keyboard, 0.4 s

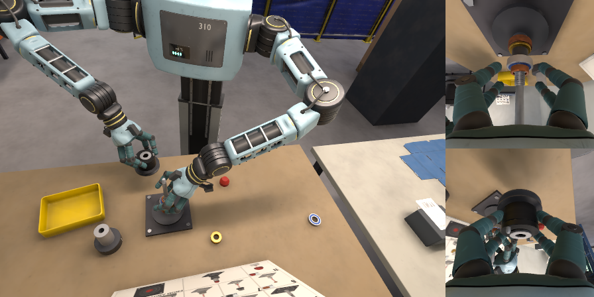R -186 570 465, 49 85 -19, 37 0 93, 47, tips 20 -31 130, 19 32 131, -19 30 131, -19 -29 131. L -109 600 345, -64 77 -9, 14 0 -99, 56, tips 19 36 131, 19 -36 131, -19 -36 131, -19 36 131. Base. Camera 1544, 8 73 68, 99 -11 0

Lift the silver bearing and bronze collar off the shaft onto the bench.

R> a5 f59 w7 x15 L> x1
